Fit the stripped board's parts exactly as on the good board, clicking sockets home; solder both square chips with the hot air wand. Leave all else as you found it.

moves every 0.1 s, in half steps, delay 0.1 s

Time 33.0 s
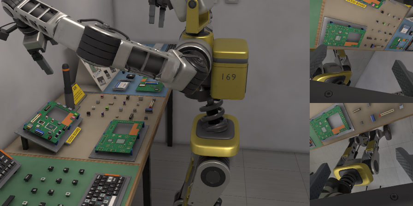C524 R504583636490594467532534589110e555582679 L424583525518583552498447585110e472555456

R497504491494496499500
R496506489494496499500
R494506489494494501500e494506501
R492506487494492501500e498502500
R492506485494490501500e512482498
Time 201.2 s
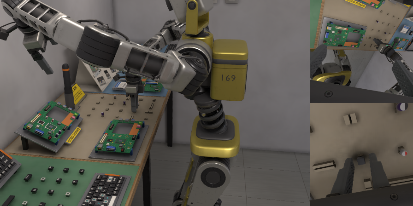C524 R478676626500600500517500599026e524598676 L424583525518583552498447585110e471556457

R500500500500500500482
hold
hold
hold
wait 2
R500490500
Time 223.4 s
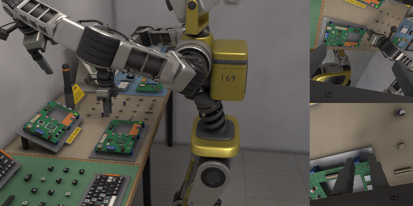C524 R452666596500600500518500598024e490600654 L424583525518583552498447585110e471556457

R457524598
R473522564502498500500
R486512534
R494504513
hold
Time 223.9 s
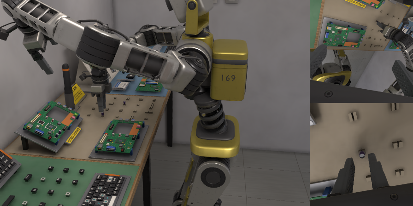C524 R444670615500600500517500599024e497600661 L424583525518583552498447585110e471556457

hold
hold
R500500498
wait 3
R500512500
R498522502
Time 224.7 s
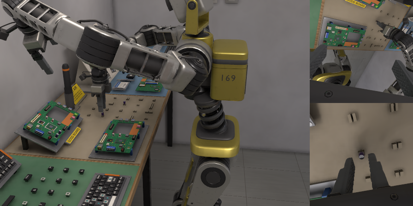C524 R443670614500600500517500599024e497600660 L424583525518583552498447585110e471556457

R498524502
R500518500
R500512500
R500506500
hold
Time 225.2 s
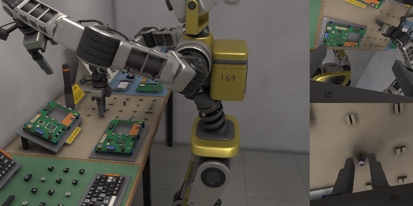C524 R443675615500600500517500599024e497602660 L424583525518583552498447585110e471556457

R500500500500500500483
R500500500
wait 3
R500500500500500500497
hold
hold
R500490500
R500478498
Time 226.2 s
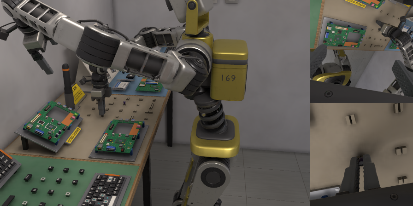C524 R443675615500600500517500599009e497602660 L424583525518583552498447585110e471556457

R506456487500506500500
R513440470500518500500
R526448439500536500500
R539468411500550500500e473490477
R549486390500562500500
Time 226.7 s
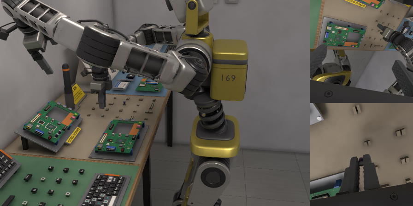C524 R446664608500600500531500595009e495599659 L424583525518583552498447585110e471556457

R552496383500570500500
R555500379498572500500
R555500377498572500500
R555500377500572500500
R555500377500574498500
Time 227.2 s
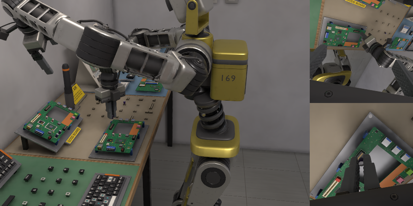C524 R460663577500600500580500560009e484602645 L424583525518583552498448585110e471556457

R555500379498574500500
R554500381498572500500
R548502392500564500500
R539502411500554500500
R526506441498536500500
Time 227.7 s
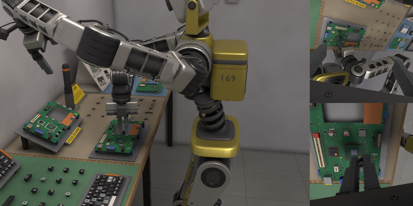C524 R474663545500600500600500501009e475609617 L424583525518584552498448585110e471556457

R513506470498518500500
R504506490500508500500
hold
R500500500
hold
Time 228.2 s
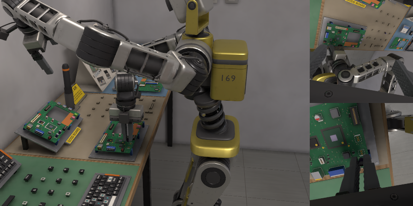C524 R478664537500600500598500483009e474611609 L424583525518583552498447585110e471556457

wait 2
R500512502
R502522502
R502526502
R500522500
R500516500
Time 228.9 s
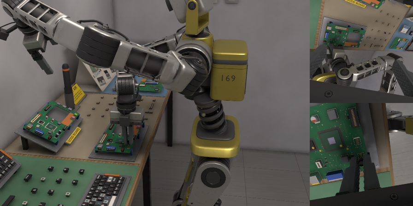C524 R478667537500600500599500483009e475613609 L424583525518583552498447585110e471556457

R500512500
R500508500
R500506500
hold
hold
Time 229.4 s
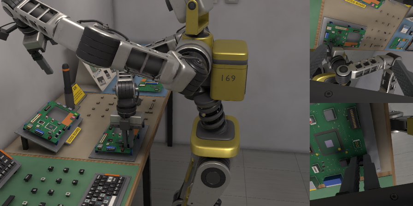C524 R478670537500600500599500483009e475614609 L424583525518583552498447585110e471556457

R500502500500500500507
hold
hold
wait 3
R500490500
R500480502500498500508
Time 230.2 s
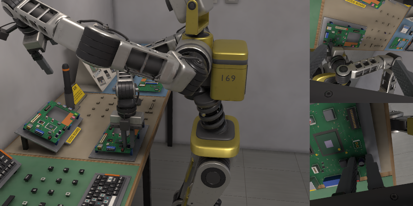C524 R478671537500600500599500483016e476614609 L424583525518583552498447585110e471556457

R497474516500492500500
R496476536500484500500
R491484567500472500500
R488494595500462500500
R487500613500454500500
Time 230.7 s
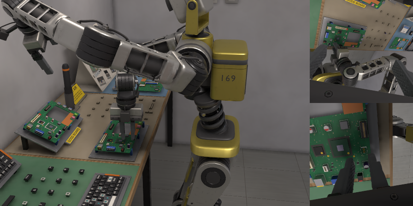C524 R477665545500600500600500495024e475611617 L424583525518583552498447585110e471556457

R486502621500448500500
R485502625500446500500
R483500627500446500500
R485500627502446498500
R485500625502446498500
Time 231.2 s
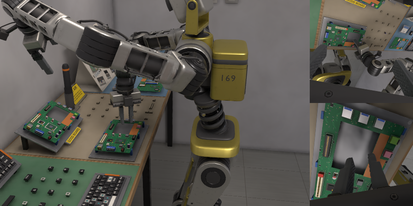C524 R473665577500600499592501540024e486604648 L424583525518583552498447585110e471556457

R485500625500446500500
R483500627500446500500
R485500627502446500500
R485502625502446500500
R485506625500446500500
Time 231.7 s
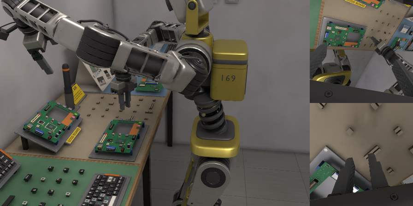C524 R469665611500600500562500579024e509597670 L424583525518583552498447585110e471556457

R486512623500448500500
R486518609502454500500
R489522589502462500500e529492509
R492518558502474500500
R495510530502486500500
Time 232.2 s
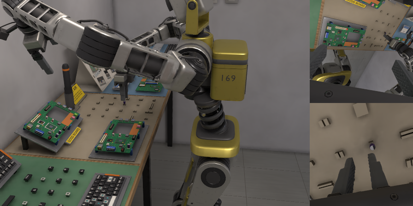C524 R466669641500600499523500597024e525594677 L424583525518583552498447585110e471556457

hold
R500502502500498500500
hold
hold
hold
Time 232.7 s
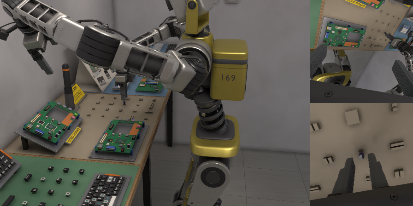C524 R465670645500600500517500599024e526594677 L424583525518583552498447585110e471555457

R498510500
R498520500
R500522500
R500518500
R500512500
R500506500
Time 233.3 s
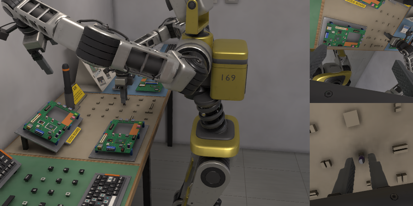C524 R465674645500600500517500599024e525595676 L424583525518583552498447585110e471555457

hold
hold
R500500500500500500483
hold
hold
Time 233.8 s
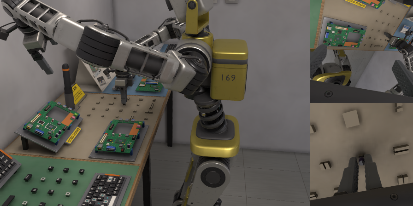C524 R465675645500600500517500599009e525595676 L424583525518583552498447585110e471555457

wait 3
R500490500
R500478498
R502456486
R506440466
R509448433
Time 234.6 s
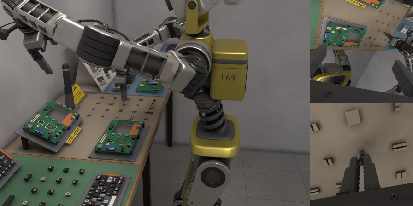C524 R465670644500600500517500599009e526594677 L424583525518583552498447585110e471555457

R512468401
R516486379
R518496369e420508467
R518500365e408506454
R519500363
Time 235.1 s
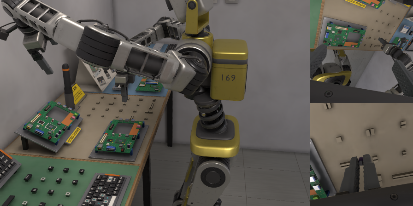C524 R469662617500600500517500599009e513594672 L424583525518584552498448585110e471556457

R520502366
R520502366
R518500365
R518500365
R518500365
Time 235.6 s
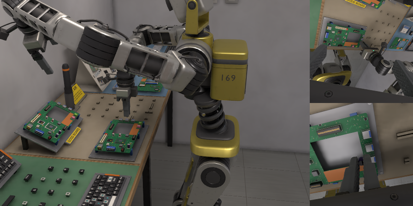C524 R474663581500600500517500599009e488599651 L424583525518584552498448585110e471556457

R518500367
R518500379
R515502397
R509504433
R504506466
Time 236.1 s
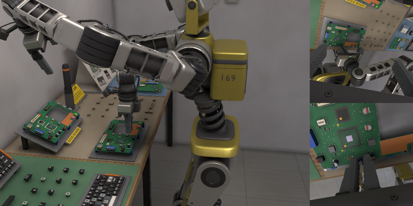C524 R478663548500600501517499599009e474603620 L424583525518583552498448585110e471556457

R502506488
hold
R500500500
hold
hold
R500510502
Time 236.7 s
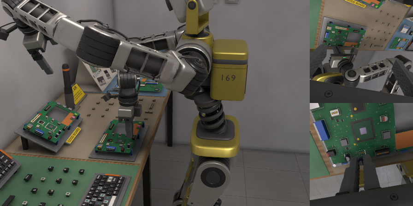C524 R479664544500600500517500599009e473604615 L424583525518583552498447585110e471556457

R500522502
R500526502
R500522500
R500516500
R500512500
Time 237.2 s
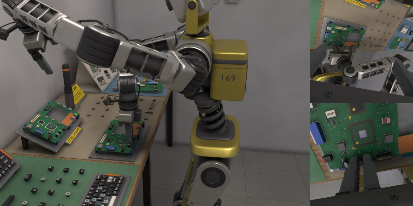C524 R479669544500600500517500599009e474606616 L424583525518583552498447585110e471556457

R500508500
R500506500
hold
R500502500
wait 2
R500502500500500500507
hold
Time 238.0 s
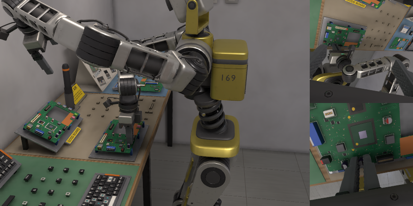C524 R479670544500600500517500599009e474607615 L424583525518583552498447585110e471556457

hold
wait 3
R500492500
R498478502500502500534
R490454511500510500500
R482430523500522502500
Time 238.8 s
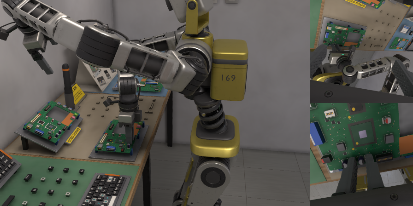C524 R479668544500600500517500598017e474606616 L424583525518583552498447585110e471556457

R462416544501544504500
R447412562501562504500
R435410576499576504500
R430408582497582506500
R427410583497584506500
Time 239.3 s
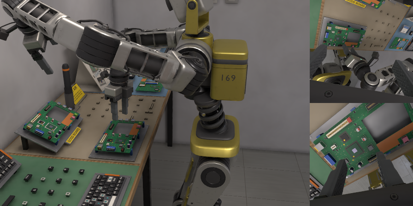C524 R468647557497600500558501581050e475595629 L424583525518583552498447585110e471556457

R427410583497584506500
R427414585497584506500
R429422586497584506500
R429446584495584507500
R427470583495584507500
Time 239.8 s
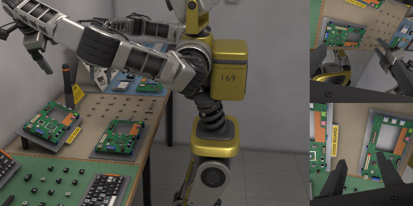C524 R449623580492600501598507516050e482584644 L424583525518583552498447585110e471556457

R427488583493584507500
R427498583493584507500
R427502583492582509500
R429500584490582509500
R429500586488582508500
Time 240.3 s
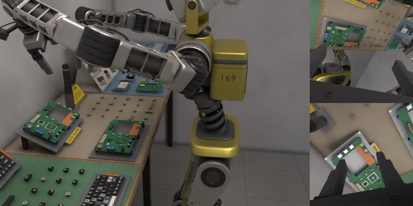C524 R429619602487599502580512442050e486582650 L424583525518583552498447585110e471556457

R427500585488584508500
R427500583488584508500
R428500579488580510500
R437500573488572508500
R447500560491560507500
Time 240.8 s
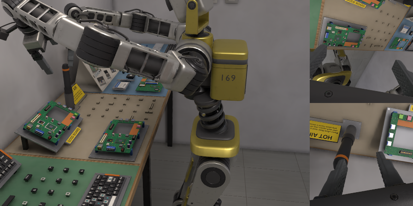C524 R410619625482598503516506401050e485583649 L424583525518583552498447585110e471556457

R463500538493540505500
R481500517497520504500
R493498505
hold
hold
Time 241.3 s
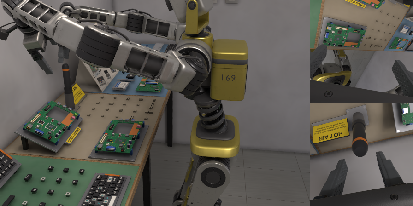C524 R402619634480598503483500401050e482582645 L424583525518583552498447585110e471556457

hold
hold
R500518500
R500536500
R500552500
R500556500
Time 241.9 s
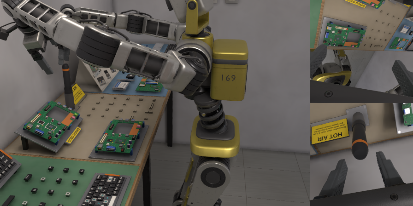C524 R402623634480598504483500401050e483584645 L424583525518583552498447585110e471556457

R500554500
R500546500
R500532500
R500520500
R500510500
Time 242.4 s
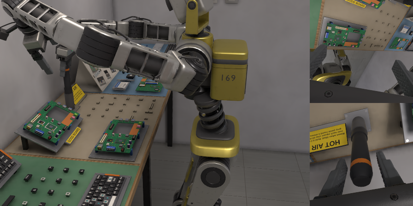C524 R402636634480598504483500401050e483590647 L424583525518583552498447585110e471556457

hold
hold
R500498500500500500460
R500498500500500500460
R500500500500500502462
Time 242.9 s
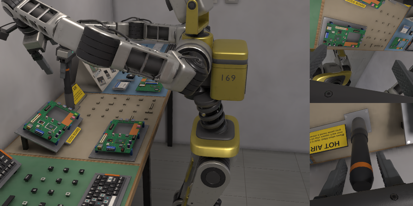C524 R402637634480598504483500401038e483590647 L424583525518583552498447585110e471556457

hold
R500500500
hold
hold
R500492500
R500480500
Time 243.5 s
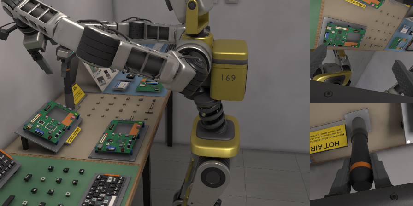C524 R402637634479598504483500401029e484590647 L424583525518583552498447585110e471556457

R500454500
R500432498
R500416498
R500416498
R503432496
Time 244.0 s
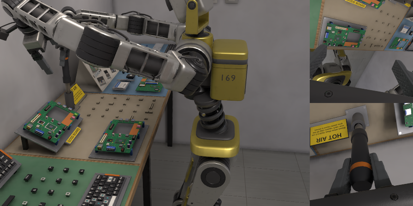C524 R402621634479598503483500401029e483584646 L424583525518583552498447585110e471556457

R511454486
R526476464
R546492443
R564498421
R572498407e515500521
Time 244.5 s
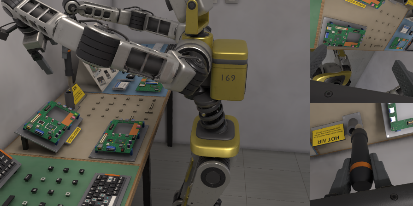C524 R409613625479598504483500401029e485580648 L424583525518583552498447585110e471556457

R578500399
R580500398
R580500398
R580500396
R580500396e482488473
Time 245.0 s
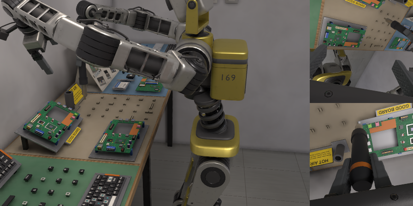C524 R430613598479598504483500401029e486580650 L424583525518583552498447585110e471555457

R580500396e482468465
R578500397e476468451
R578498397e471478442
R578500397e474464435
R578506399e478458427
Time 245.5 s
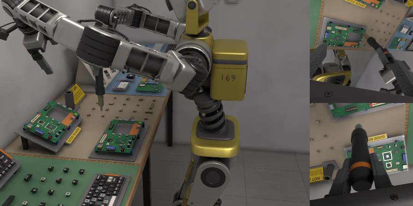C524 R451613571479598504483500401029e480575639 L424583525518583552498448585110e471556457

R575522405e478476427
R564540417
R544552440
R528556464
R513542484
